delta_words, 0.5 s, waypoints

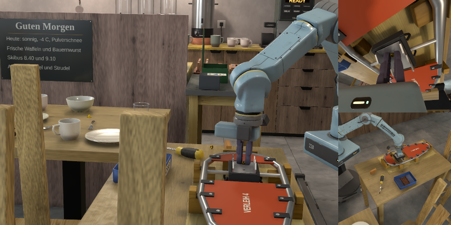R 196 371 1171, -1 100 0, 92 1 -38, 9. Base. Camera 445, 0 21 98, 100 -2 0

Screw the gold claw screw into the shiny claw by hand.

R left 4 up 1 near 3 cw 64 close 9 B500500500
